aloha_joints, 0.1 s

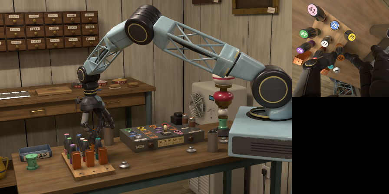R joints -7 60 -35 74 33 56 76, 857 -188 142, -1 -5 -100, -31 -95 5, 19, tips 0 -22 174, 30 99 174, 0 21 177, -30 97 175. Torso joints 562. Base. Camera 44 1346 669, 33 -92 -21, -94 -33 -3
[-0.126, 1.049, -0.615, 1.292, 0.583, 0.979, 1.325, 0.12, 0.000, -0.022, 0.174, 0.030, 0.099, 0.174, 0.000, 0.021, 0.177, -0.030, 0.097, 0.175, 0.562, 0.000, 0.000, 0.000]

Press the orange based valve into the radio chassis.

[-0.123, 1.045, -0.616, 1.292, 0.581, 0.983, 1.323, 0.03, 0.000, 0.018, 0.151, 0.030, 0.095, 0.176, 0.000, -0.038, 0.135, -0.030, 0.094, 0.176, 0.562, 0.000, 0.000, 0.000]
